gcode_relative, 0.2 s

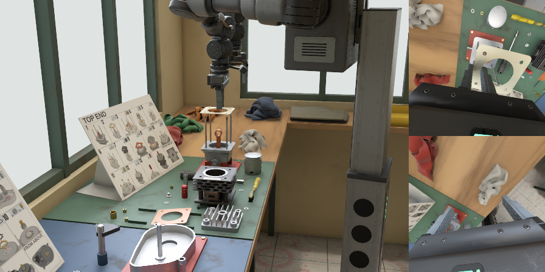R 490 -311 1088, 0 0 -100, -50 -86 0, 110. L 431 -39 1049, 1 -3 -100, -21 98 -3, 18. Base. Camera -261 1545 1435, 41 -87 -28, -90 -43 -1

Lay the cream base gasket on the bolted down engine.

T2 G91 G1 X2.0 Y-7.8 Z-6.8 A0.0 B0.0 C0.0 S16.4
